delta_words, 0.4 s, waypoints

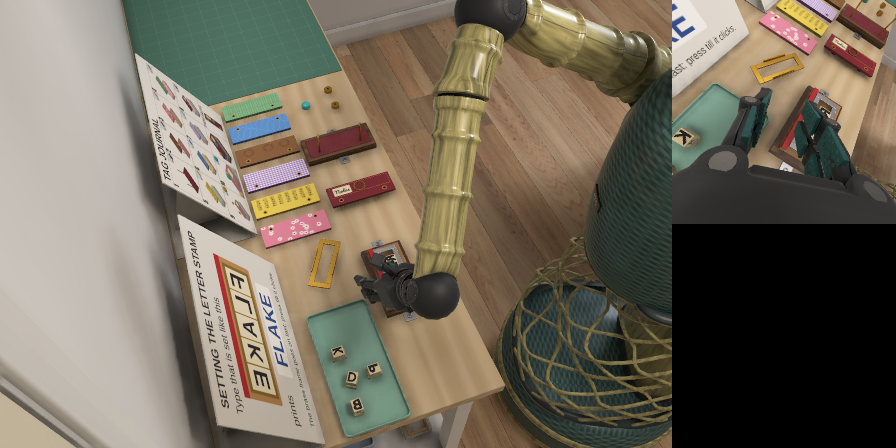R 16 1095 641, -40 73 55, 80 -1 60, 42. Camera 1203, -5 81 58, 100 6 0

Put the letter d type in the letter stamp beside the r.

R left 38 down 5 near 106 ccw 26 tipleft 1
